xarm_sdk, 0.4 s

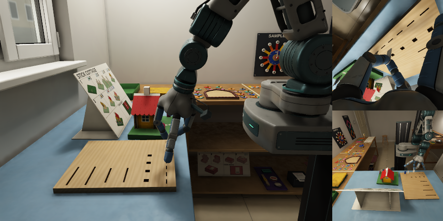R 423 105 101, 27 -20 -94, 96 8 26, 0, tips 0 -7 157, 120 0 142, 0 8 157, -120 0 142. Base. Camera 376 774 382, 8 -95 -29, -100 -8 -1
arm.set_servo_cartesian([423.1, 105.3, 101.5, 164.8, 12.7, 91.5])
arm.set_gripper_position(0)
arm.move_thumb(0.0, -7.0, 156.6)
arm.move_index(119.5, 0.0, 142.1)
arm.move_middle(0.0, 7.9, 156.8)
arm.move_ring(-119.5, 0.0, 142.1)
base.move(0.0, 0.0, 0.0)

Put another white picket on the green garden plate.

arm.set_servo_cartesian([421.7, 21.6, 140.1, 167.1, 12.8, 89.7])
arm.move_thumb(0.0, 4.9, 148.6)
arm.move_index(109.0, 0.0, 150.1)
arm.move_middle(0.0, -11.1, 143.7)
arm.move_ring(-109.0, 0.0, 150.1)
